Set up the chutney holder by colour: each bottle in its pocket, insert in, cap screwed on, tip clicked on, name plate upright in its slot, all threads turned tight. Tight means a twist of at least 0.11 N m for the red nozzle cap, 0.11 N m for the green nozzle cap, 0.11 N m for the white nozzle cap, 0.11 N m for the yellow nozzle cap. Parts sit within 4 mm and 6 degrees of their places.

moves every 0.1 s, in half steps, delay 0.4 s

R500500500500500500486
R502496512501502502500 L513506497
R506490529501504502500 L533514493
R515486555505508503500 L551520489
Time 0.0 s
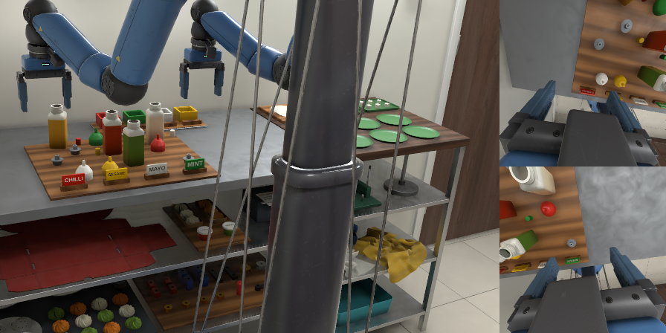C522 R475622670500600500587500549094e534589622 L381622617500600500587500549094e440589569

R526488582511514507500 L561522486
R539490595513518510500 L570524481
R551488596515520509500 L578526475
R563484588518522509500 L583524468
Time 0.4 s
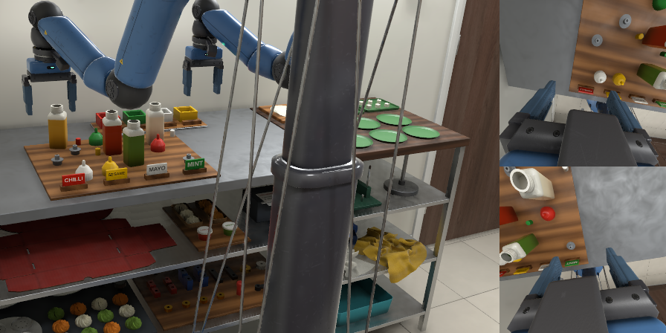C522 R476621676499600502589500546080e533588625 L388625616500600500587500549094e445592566

R571480579518524509500 L586520463
R580476566516526507500 L586516457
R587474555515528506500 L587512454
R594474544515528503500 L586506450
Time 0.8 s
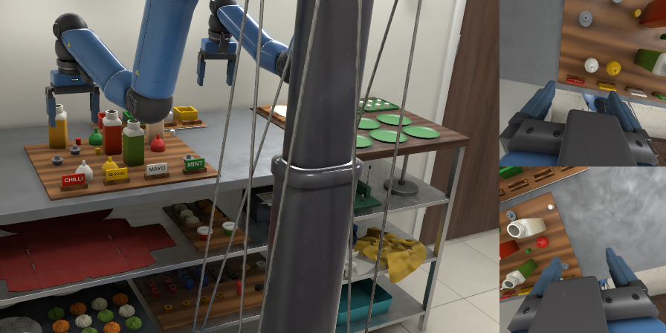C522 R487618697493599513595503532080e538587630 L404631611499600500587500549094e458596557

R599474535514530501500 L585502446
R603474527511530501500 L578496443
R605474520509528498500 L574492442
R605476514505528496500 L568486444
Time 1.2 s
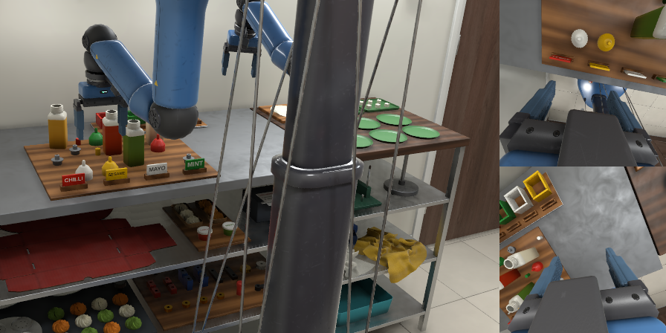C522 R506613710492596526599505512080e546589631 L424633601499600500587500549094e472598542

R607480510502526496500 L561482445
R606484509502524496500 L553482448
R606490509501524494500 L547482453
R603502508499520496500 L538480458
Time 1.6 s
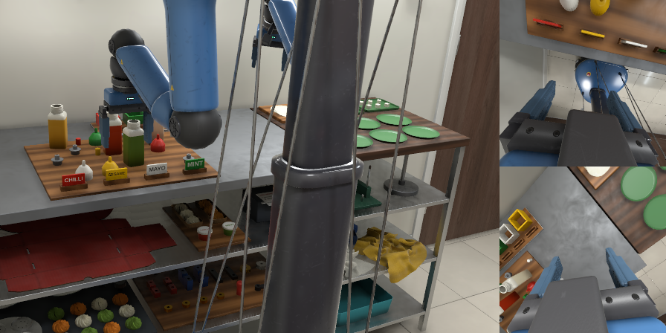C522 R529607715499594533599504490080e553591630 L440631589499600500587500549094e484595525

R597516511499516496500 L530482465
R573530510499514496500 L519488476
R538536508500510497500 L508494491
R513526503
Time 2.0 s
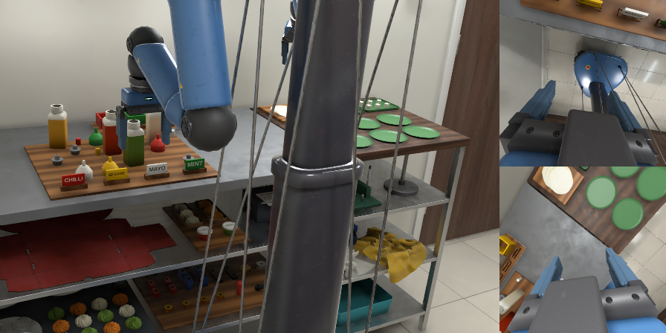C522 R552605717507594533596502473080e559591630 L451627578500600500587500549094e490590511

R501510502
hold
hold
hold
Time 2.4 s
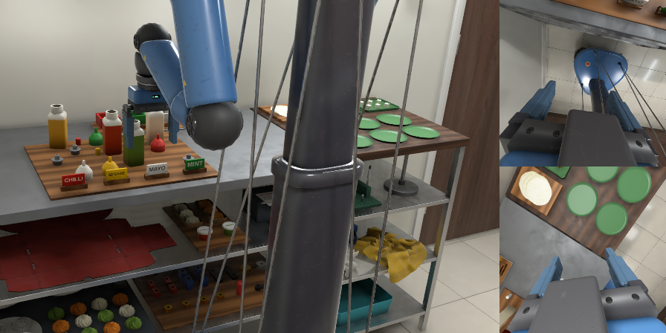C522 R563612719511594532594500466080e562592629 L454625575500600500587500549094e491588507

hold
B500500501
R500500500 B500500507
B500501518
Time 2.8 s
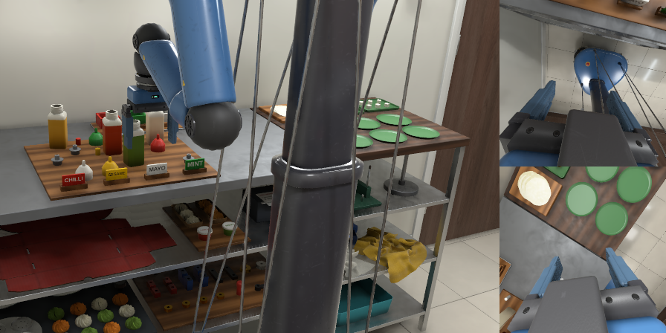C522 R563612719512594532594500466080e562592628 L453626575500600500587500549094e491588508

B501503530
B501504542
B501504551
B501504560
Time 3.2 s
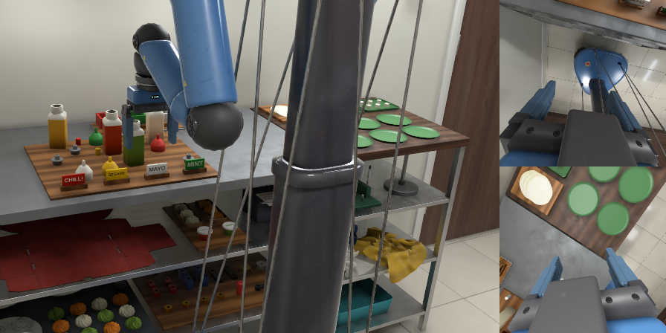C522 R559612720511594533595500469080e560592629 L453625573500600500586500551094e492588507

B501505567
B501505572
B501505574
B501505575
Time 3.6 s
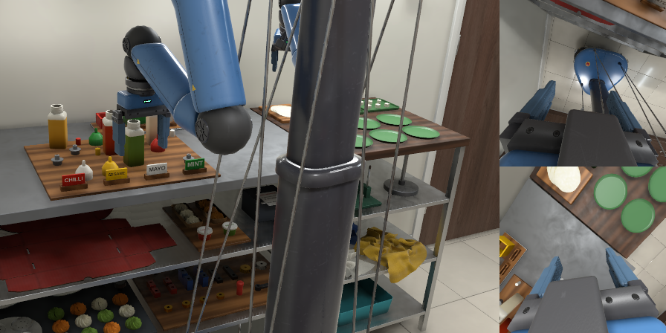C522 R531612722506594534599500484080e546592633 L449626561500600500577500563094e498588501

B501506575
B501505572
B501505567
B501504560
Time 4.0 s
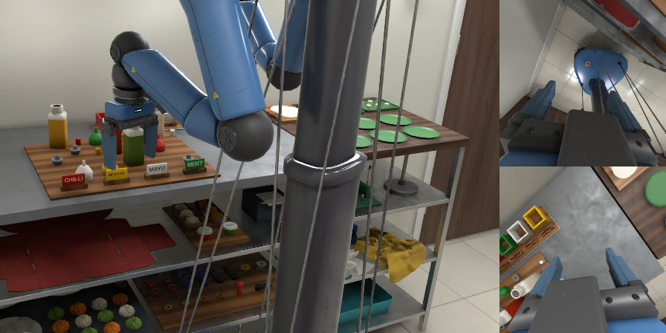C522 R491612718498594534600500506080e526592634 L447626542500600500561500579094e508588495

B501504552
B501503542
B501502531
B500501519
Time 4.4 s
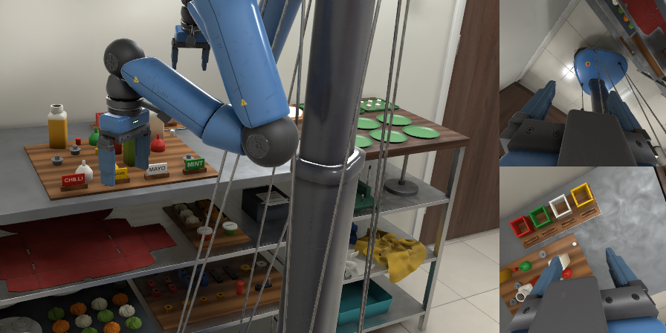C522 R455612705491594533596500527080e507592631 L448626525500600500543500590094e518588492

B500501508
hold
hold
hold
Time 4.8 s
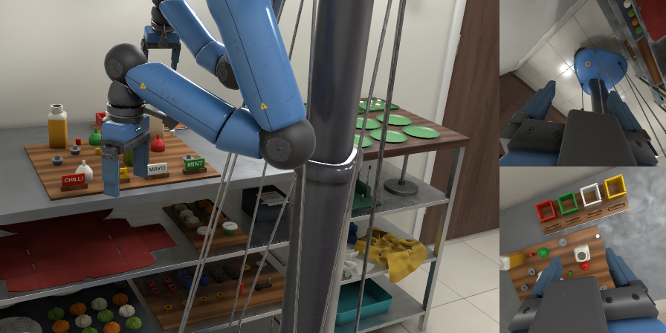C522 R439612697488594532593500536080e498592628 L450626517500600500534500594094e523588491

hold
hold
R500504500 L500504500
R500516500e500516500 L500516500e500516500
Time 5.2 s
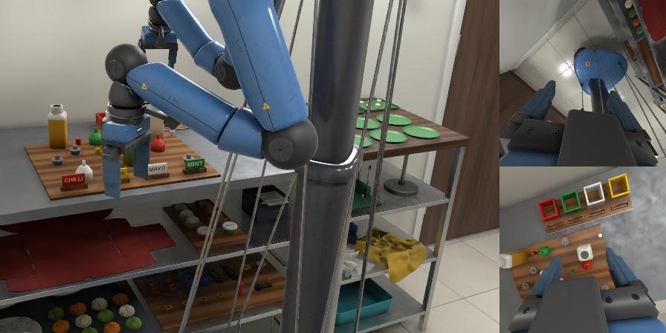C522 R439612697487594532593500537080e498592628 L451625517500600500534500594094e523588491

R500532500e500534500 L500532500e500534500
R502546499e502544499 L500544500e502542499
R500552500e503544497 L500552500e504540499
R500548500e502542499 L500548500e503540500
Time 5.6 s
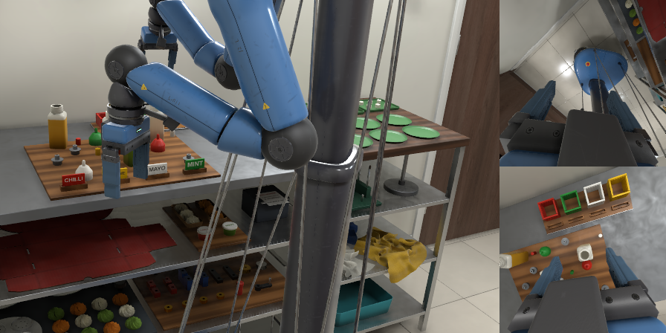C522 R439614697487594532593500537080e498593628 L451627517500600500534500594094e523589490

R500538500e500540500 L500538500e500540500
R500536500e500538500 L500536500e500540500
R500534500e498538501 L502534499e500540500
R500524500e495536504 L502522499e497540503
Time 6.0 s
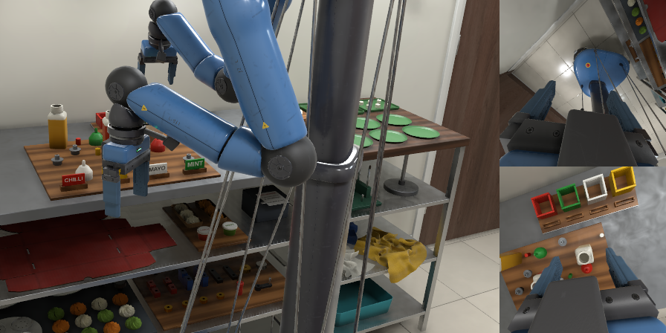C522 R439624697488594532593500537080e498603628 L451638517500600500534500594094e524598490

R500506500 L500508500
hold
L500500500
hold
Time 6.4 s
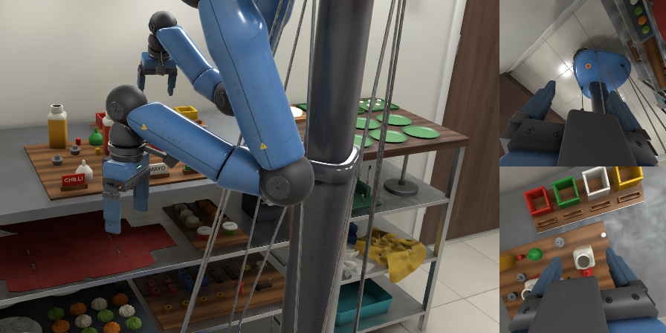C522 R439632697487594532593500537080e498611628 L451645516500600500534500594094e524607491

hold
R499516498500498500488
R496532495
R496548495
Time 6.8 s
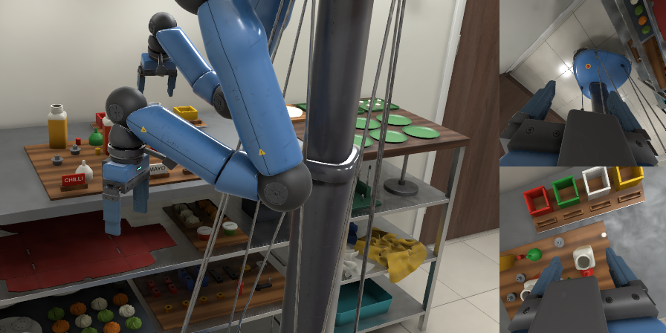C522 R439631697488594532593500537080e497612628 L451645517500600500534500594094e523608491

R499560498
R500564500
R502564499
R500554500
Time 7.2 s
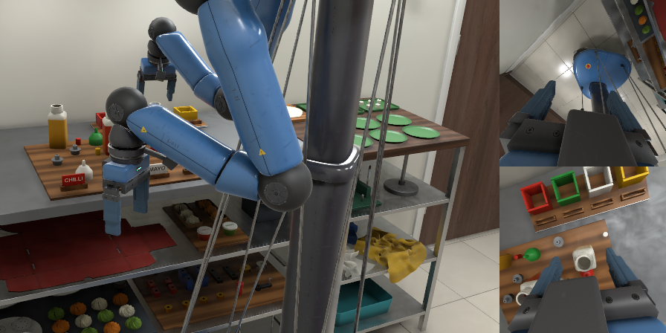C522 R438638696487594532593500537080e499613627 L451645517500600500534500594094e523608491

R500542500
R502528499
R502518499
hold
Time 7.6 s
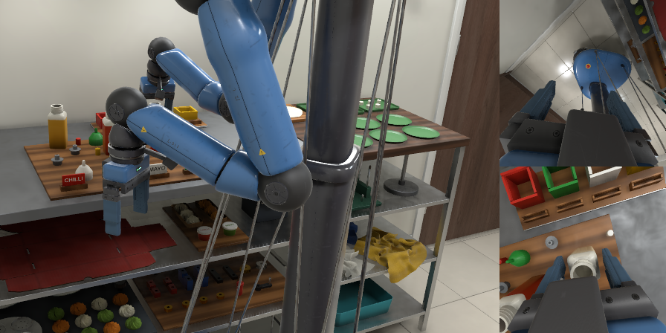C522 R438651696487594532593500537068e502614624 L451645517500600500534500594094e523608491

hold
R500500500500498500481
hold
hold
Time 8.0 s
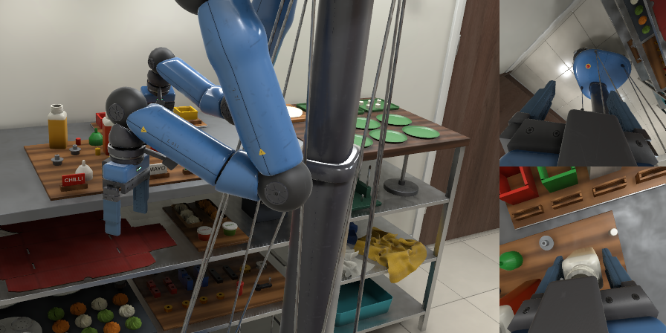C522 R438656696487594532593500537068e503614623 L451645517500600500534500594094e523608491

hold
hold
hold
R500496500
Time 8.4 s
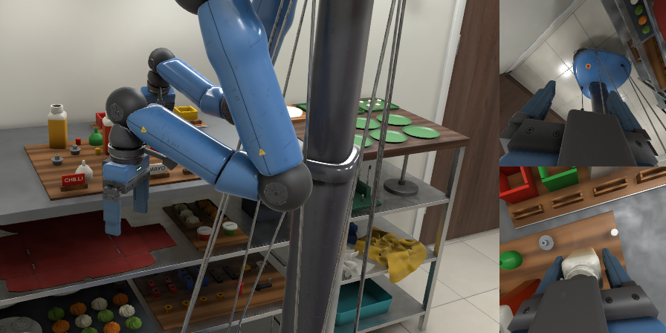C522 R438656696487594532592500538059e503614623 L451645517500600500534500594094e523608491

R500480503500500500496
R499460508
R499442527
R497430547500498500500
R497430565500496500500
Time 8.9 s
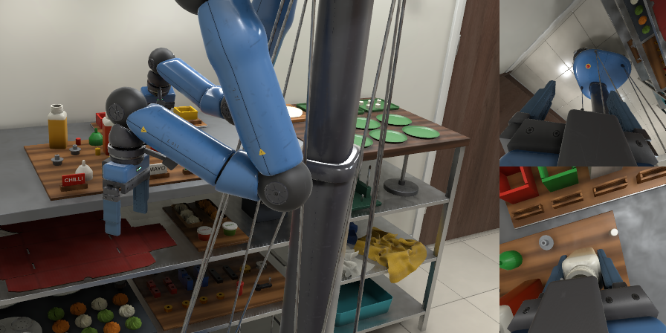C522 R438656696487594532592500538052e502614623 L451645517500600500534500594094e523608491

R498440577500496500500
R499448584500496500500
R499454587500496500500
R497462591501496502500
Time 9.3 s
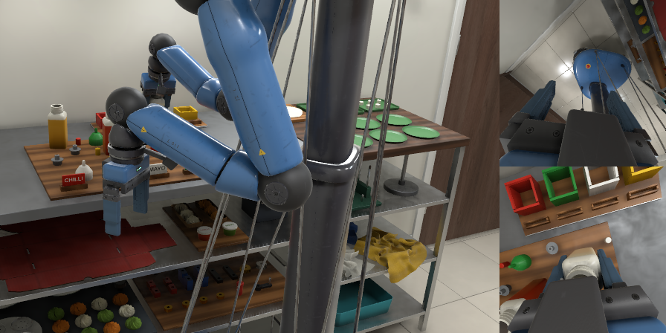C522 R438642704487594532592500539052e497611632 L451645516500600500534500594094e523608491

R497472593501496502500
R497490593500496500500
R495506592502496499500
R496530576
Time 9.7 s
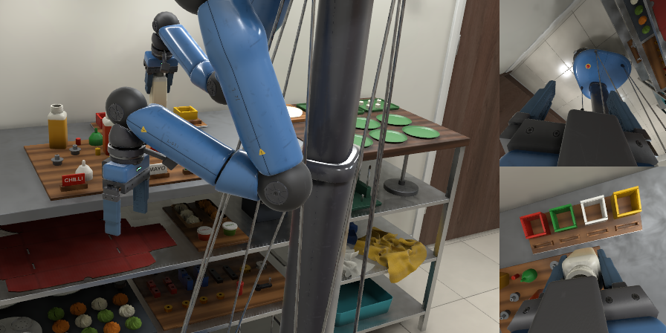C522 R437632723486594531591500542052e491602647 L451645517500600500534500594094e523608491

R495546556501498502500
R494548528
R498536507
R500520497
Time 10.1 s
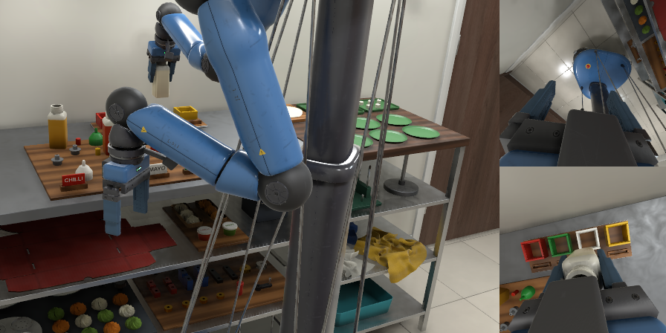C522 R436632743485594530589500545052e487591660 L451645517500600500534500594094e523608491

hold
hold
hold
R500510497
